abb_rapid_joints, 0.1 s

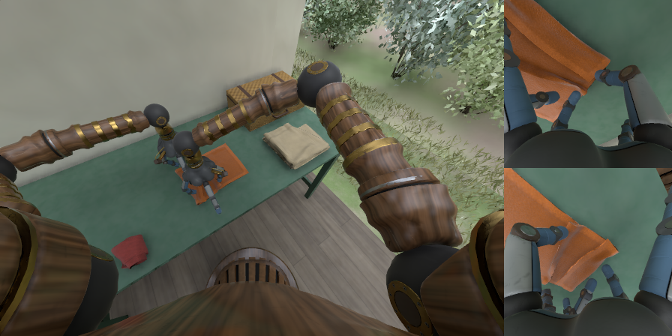R joints -4 94 -112 102 89 -68 -15, 466 213 869, 0 0 -100, -51 86 0, 100, tips 0 -62 179, 146 0 158, 0 58 179, -146 0 157. L joints 66 82 -103 113 77 -81 -10, 600 351 869, 0 0 -100, -51 86 0, 47, tips 0 31 179, 146 0 157, 0 -35 179, -143 0 160. Torso joints 320. Base. Head 0 56. Camera 108 4 1552, 55 0 -83, 1 -100 0
T_ROB_R: MoveAbsJ [-4.3,93.7,-112.0,101.9,88.7,-67.6,-14.7], vmax, fine, tool0;
T_ROB_R: g_MoveTo 100.3;
T_ROB_R: Set_thumb [0.0,-61.7,178.8];
T_ROB_R: Set_index [145.8,0.0,157.5];
T_ROB_R: Set_middle [-0.1,58.2,178.7];
T_ROB_R: Set_ring [-145.8,0.1,157.5];
T_ROB_L: MoveAbsJ [65.7,82.5,-103.4,113.0,77.2,-80.8,-10.4], vmax, fine, tool0;
T_ROB_L: g_MoveTo 47.0;
T_ROB_L: Set_thumb [0.0,31.3,179.1];
T_ROB_L: Set_index [146.1,-0.1,157.2];
T_ROB_L: Set_middle [0.2,-35.3,178.8];
T_ROB_L: Set_ring [-143.3,0.0,160.1];
Set_torso [320.2];
Set_base [0.0,0.0,0.0];
Set_head [0.3,56.1];

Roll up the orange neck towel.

T_ROB_R: MoveAbsJ [-6.0,94.0,-111.7,101.1,89.2,-69.0,-12.0], vmax, fine, tool0;
T_ROB_R: g_MoveTo 79.6;
T_ROB_R: Set_thumb [0.0,-49.9,178.8];
T_ROB_R: Set_index [146.2,0.0,157.5];
T_ROB_R: Set_middle [0.0,46.1,178.7];
T_ROB_R: Set_ring [-145.9,0.1,157.4];
T_ROB_L: MoveAbsJ [67.0,82.7,-103.1,113.6,77.7,-80.5,-12.6], vmax, fine, tool0;
T_ROB_L: g_MoveTo 41.9;
T_ROB_L: Set_thumb [0.0,30.5,179.0];
T_ROB_L: Set_index [146.2,-0.1,157.2];
T_ROB_L: Set_middle [0.2,-32.4,178.8];
T_ROB_L: Set_ring [-146.0,0.0,158.1];
Set_base [0.1,-0.1,0.0];
